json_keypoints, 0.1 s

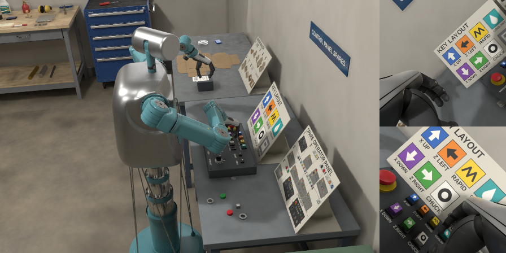R 407 83 115, 1 0 -100, 99 12 1, 13, tips 15 27 125, 15 66 125, 7 45 65. L 309 424 318, 0 0 -100, -100 -1 0, 38, tips 15 -20 124, 24 -73 126, 6 -74 125. Base. Camera 124 -1700 1304, 3 85 -53, 100 -7 -6
{"right": {"points": [405.7, 82.2, 235.0, 390.1, 80.6, 114.8, 423.1, 84.5, 115.1], "thumb": [14.6, 27.1, 124.6], "index": [15.4, 66.0, 125.4], "middle": [7.0, 44.6, 64.8]}, "left": {"points": [308.2, 424.7, 438.0, 279.6, 424.1, 317.9, 337.8, 424.5, 318.1], "thumb": [14.6, -20.3, 124.3], "index": [23.9, -73.1, 125.6], "middle": [6.5, -73.8, 125.1]}, "base": [0.0, 0.0, 0.000]}

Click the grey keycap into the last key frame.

{"right": {"points": [403.2, 46.7, 255.5, 386.9, 42.5, 135.5, 419.1, 52.0, 135.5], "thumb": [14.7, 27.3, 124.6], "index": [15.4, 66.3, 125.4], "middle": [6.5, 43.9, 68.6]}, "left": {"points": [308.1, 424.5, 437.9, 279.4, 424.0, 317.8, 337.9, 424.4, 318.0], "thumb": [14.8, -20.3, 124.3], "index": [24.0, -73.1, 125.7], "middle": [6.1, -74.5, 125.1]}, "base": [0.1, -0.1, 0.000]}
